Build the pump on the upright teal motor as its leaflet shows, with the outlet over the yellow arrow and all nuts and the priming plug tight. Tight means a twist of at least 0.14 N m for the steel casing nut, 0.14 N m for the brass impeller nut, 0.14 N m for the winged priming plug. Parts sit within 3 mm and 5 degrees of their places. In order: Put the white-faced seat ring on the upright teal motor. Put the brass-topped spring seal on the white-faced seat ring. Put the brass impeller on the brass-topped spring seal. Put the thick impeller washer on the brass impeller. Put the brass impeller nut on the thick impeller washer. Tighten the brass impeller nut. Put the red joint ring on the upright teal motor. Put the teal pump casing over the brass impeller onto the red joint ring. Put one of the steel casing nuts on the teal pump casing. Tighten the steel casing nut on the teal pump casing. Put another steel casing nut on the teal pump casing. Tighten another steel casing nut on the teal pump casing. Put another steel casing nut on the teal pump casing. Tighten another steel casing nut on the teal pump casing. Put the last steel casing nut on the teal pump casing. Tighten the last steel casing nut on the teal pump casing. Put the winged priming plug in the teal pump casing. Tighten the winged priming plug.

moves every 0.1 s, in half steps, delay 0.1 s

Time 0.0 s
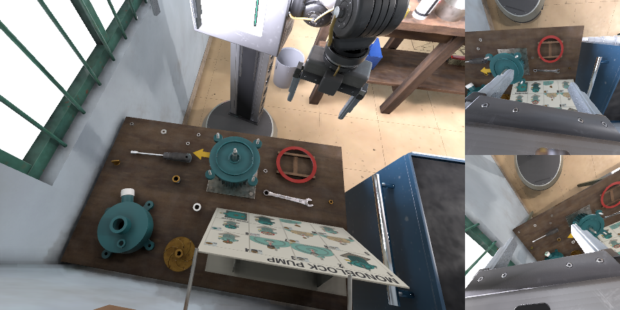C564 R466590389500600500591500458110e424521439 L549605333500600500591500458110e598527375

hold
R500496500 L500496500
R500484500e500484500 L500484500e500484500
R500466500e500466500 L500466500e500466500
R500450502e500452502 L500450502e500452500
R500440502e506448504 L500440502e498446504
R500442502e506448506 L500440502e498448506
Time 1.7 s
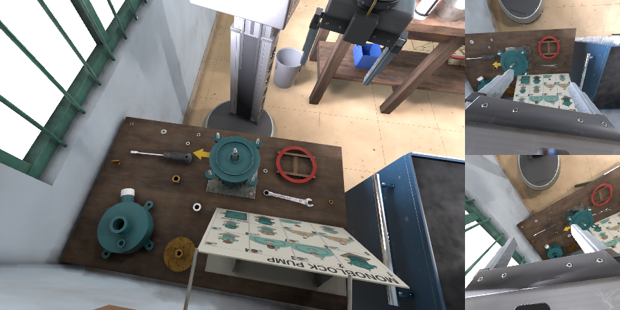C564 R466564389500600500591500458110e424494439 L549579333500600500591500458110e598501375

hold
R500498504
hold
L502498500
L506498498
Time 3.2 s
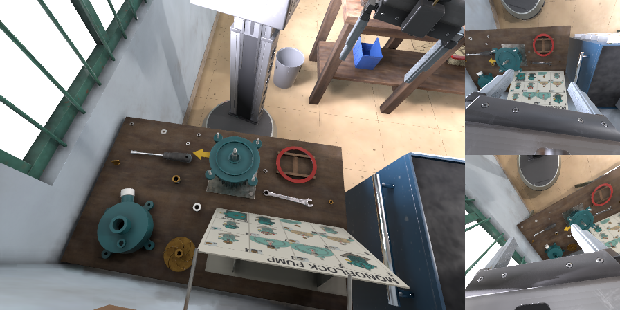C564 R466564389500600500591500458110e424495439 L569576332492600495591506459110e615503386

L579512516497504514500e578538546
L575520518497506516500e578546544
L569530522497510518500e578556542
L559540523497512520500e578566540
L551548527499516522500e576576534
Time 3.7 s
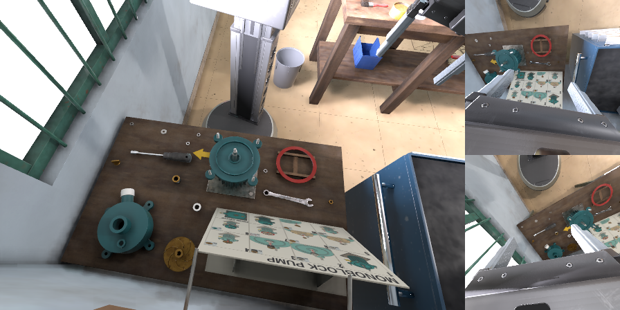C564 R466564389500600500591500458110e424495439 L587579336478597493588516455110e634513396

L537556526499520524500e571582528
L521562525497524526500
L505568524495528526500
L487570523495532526500e548602500
L471570523495538526500e537602486
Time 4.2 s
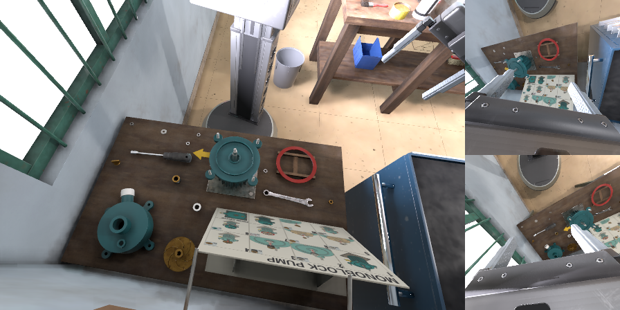C564 R466564389500600500591500458110e424495439 L595593342457590496573532440110e651534403

L457570520493540526500e527608473
L447572513493538524500e516604463
L438572507491538520500e505600450
L428570504489540515500e491592437
L418562506487542513500e480584429
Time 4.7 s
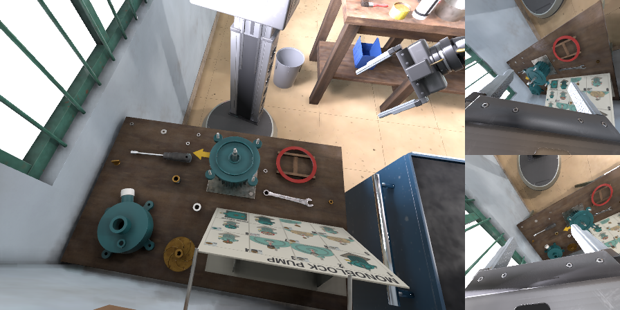C564 R466564389500600500591500458110e424495439 L585610346440580507543540419110e657559396

L411552507486544509500
L409542507484548507500
L411536509482550503500e452538415
L415530510480552501500e444522415
L421522510478550499500e442502419
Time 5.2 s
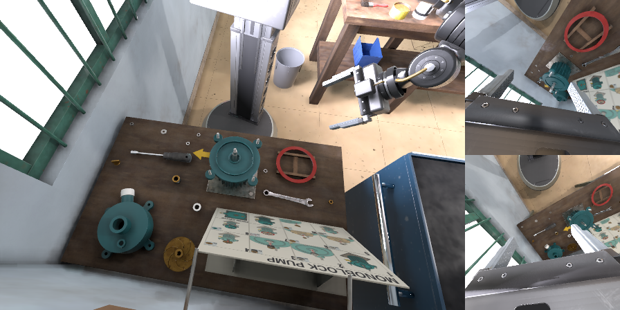C564 R466564389500600500591500458110e424494439 L564623347440577521506531405110e649575378

L431518508476550495500e438490423
L439512509474550493500e436478429
L450508505473550489500e431466432
L462504502475546487500e437456441
L472502497475542485500e438444451
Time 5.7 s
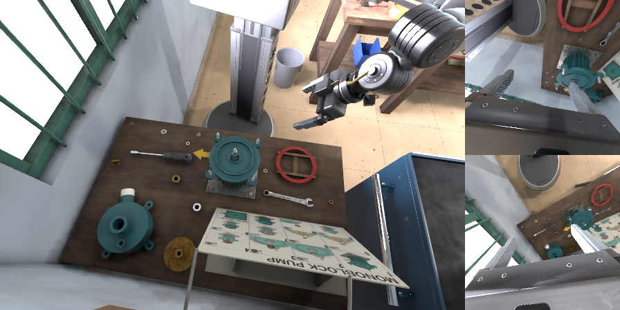C564 R466564389500600500591500458110e424495439 L548627349454584528466513407110e634572359

L482500493473540485500e442442461
L491498489473538483500e446438469
L497492488475536483500e445438475
L503490484477532481500e451436481
L507486480477528481500e458432490
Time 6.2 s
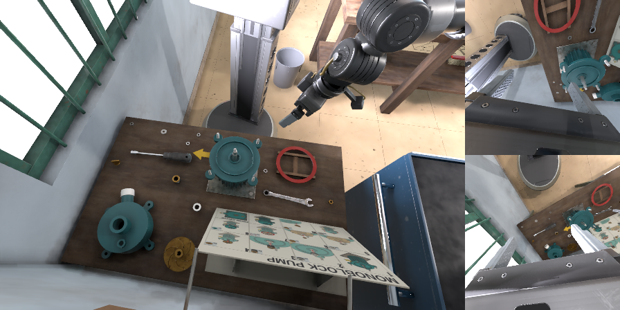C564 R466564389500600500591500458110e424495439 L544627347475594521438501421110e621558350

L511488481479524483500e462438496
L513484481481522483500e466440500
L515486483483520485500e470448502
L515484483485516485500e474456503
L515486485487512487500e480464505
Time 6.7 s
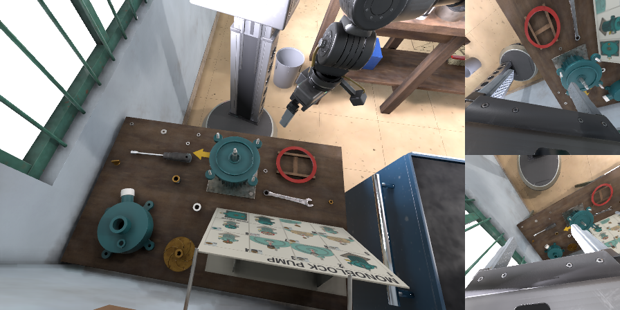C564 R466564389500600500591500458110e424495439 L547624343491599508423498436110e612544349

L513488487491510489500e482470505
L511492491492506492500e488478503
L506492492496504496500e492484504
L504496496498502498500
hold
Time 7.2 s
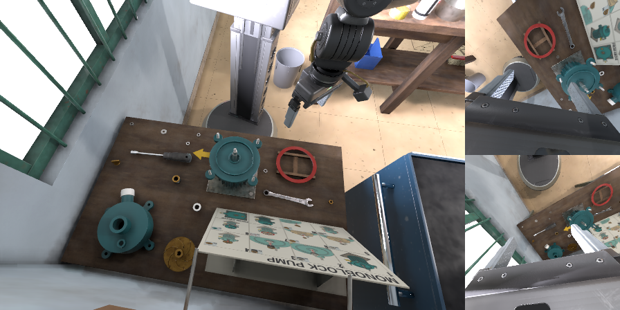C564 R466564389500600500591500458110e424495439 L549621340500600501419500442110e608537350

hold
hold
B504500507
B510500521
B519501539
R502502492 L502502496500500500500 B526501554
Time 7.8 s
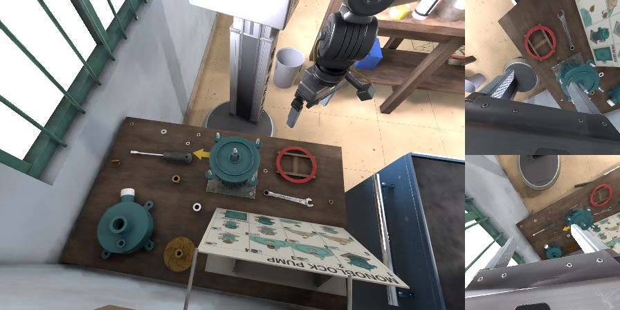C564 R467564387500600499592500460110e424495436 L552621339500600500420500441110e610537351

L504504494 B532502565
R504502492 B535502571
B536502573
L502498504 B535502571
B531502566
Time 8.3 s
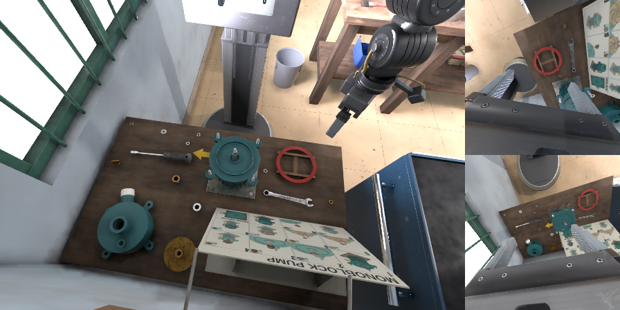C564 R483565362500600500598500482110e430495401 L576621335500600500435500424110e630537359

B527502556
L500500500 B520501540
B512501523
L494498502
R492498508 L492496504
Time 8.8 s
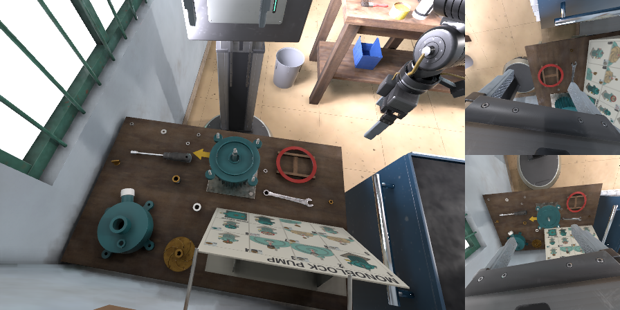C564 R499565346500600500600500499110e439495375 L595622335499600500449500414110e643537370

hold
hold
hold
hold
hold
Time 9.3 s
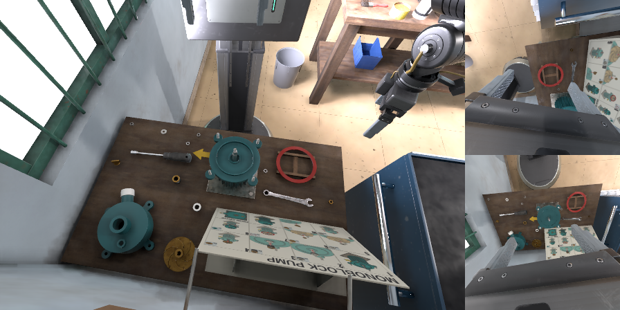C564 R498564347500600500600500499110e439495375 L594621336500600500449500414110e643537369

hold
hold
hold
hold
R497522490500508500460e494504494 B500500500
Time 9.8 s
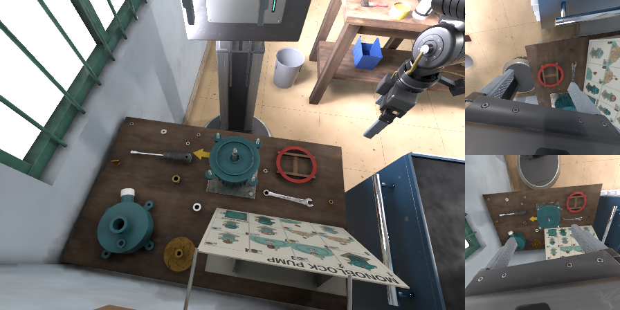C564 R498564347500600500600500499110e439495375 L594621336500600500449500414110e643537369

R489544479500516500460e491512484
R480574467500528500460e484528461
R476590457500534500460
R473602451500538500460
R475606449500540500467
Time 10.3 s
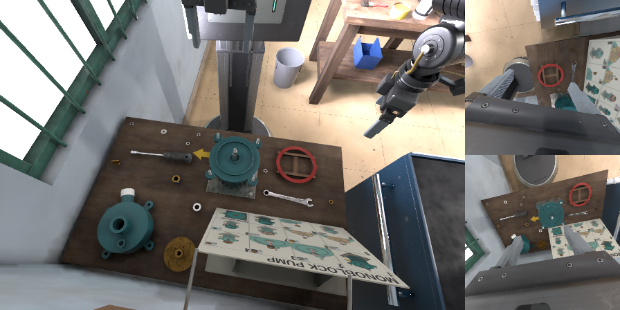C564 R495576341500600500599500484076e437499369 L594621336500600500449500414110e643537369

R475606451500540500500
R474604453500540500500
R472606453498540500500
R473604451498540500500
R473606449498542500500
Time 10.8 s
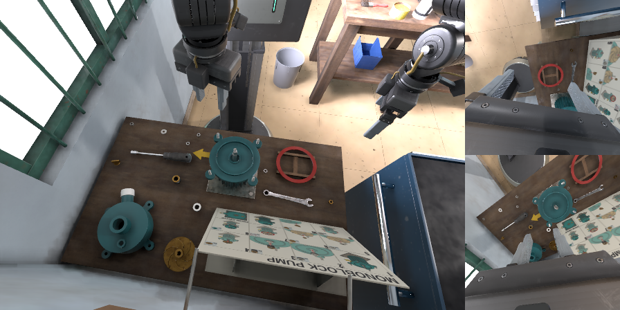C564 R489602329500600500588501452043e433515353 L594621336500600500449500414110e643537369

R473606449500540500500
R475606451500540500500
R475606451498540500500
R475606451498540500500
R473604451498540500500
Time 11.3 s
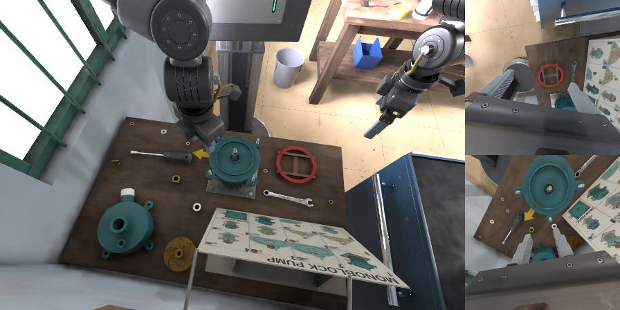C564 R483627317500600501567501426043e431533341 L594621336500600500449500414110e643537369

R473606451498540500500
R475606451498540500500
R476606453498538498500
R476602455500536500500
R480590461498532500500
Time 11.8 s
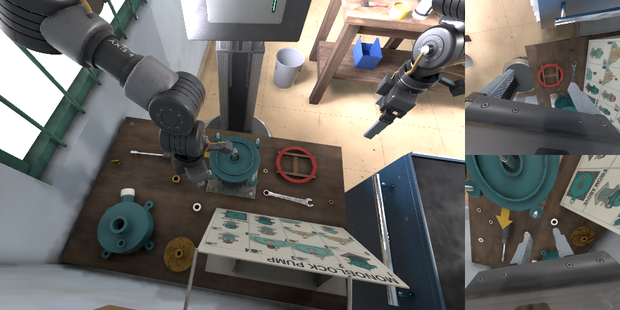C564 R476653306500600501539501408043e431554334 L594621336500600500449500414110e643537369

R484578467498526500500
R486568469498524500500
R487564471498522500500
R489556475498520500500
R491544482500514500500
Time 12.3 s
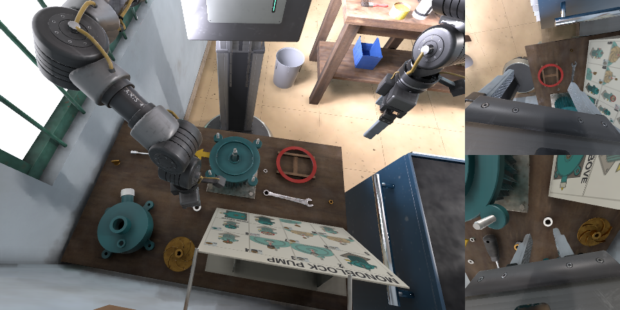C564 R472672297500600500517500401043e433570332 L594621336500600500449500414110e643537369

R495526490500508500500
hold
hold
R500498500
hold
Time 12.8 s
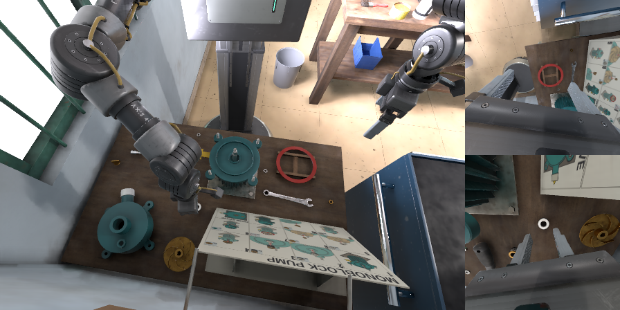C564 R471678295500600500510501401043e434575331 L594621336500600500449500414110e643537369

hold
R504520498
R506542496
R508554498
R506550498498500498500
R504540500
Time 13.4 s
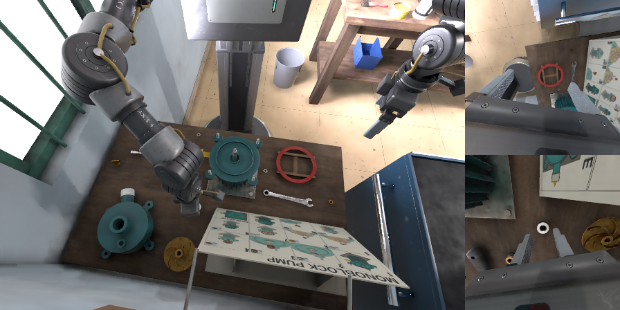C564 R472684294500600501510501401043e437580331 L594621336500600500449500414110e643537369

R500532500
R500518500
R500508500
hold
hold
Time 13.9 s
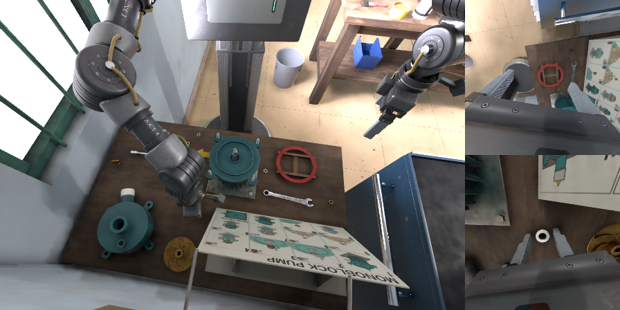C564 R472691294501600500510500401043e438585331 L594621336500600500449500414110e643537369

hold
R500500500500500500460
R500500500500500500460
R500500500500500500463
hold
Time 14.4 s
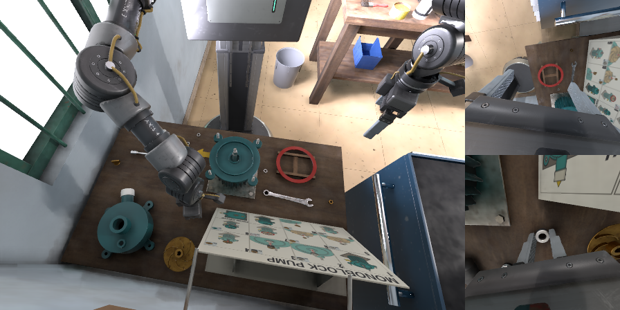C564 R472691294501600500510500401027e438585331 L594621336500600500449500414110e643537369

hold
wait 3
R500480500
R500460502
R504440502
R508434508500496500500
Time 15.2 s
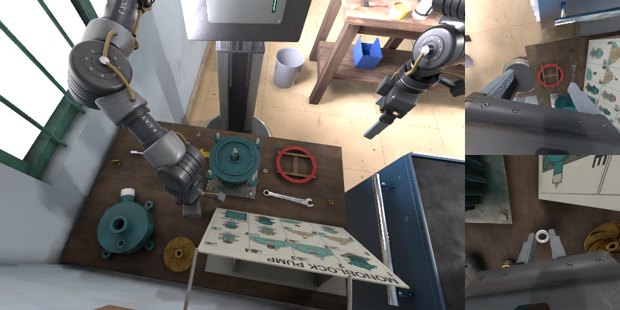C564 R472686294501600499510499401027e437582331 L594621335500600500449500414110e643537369

R515418515502494500500
R519404521502490500500
R523394525502488502500
R525388525500488502500
R527384527500488500500
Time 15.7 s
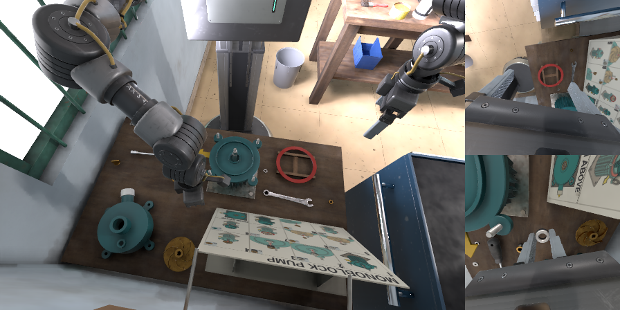C564 R477665298500600499517499401027e434567332 L594621335500600500449500414110e643537369

R530388532502486500500
R542406544502478500500
R559424559502472500500
R572442572500466500500e539446512
R578454578500462502500
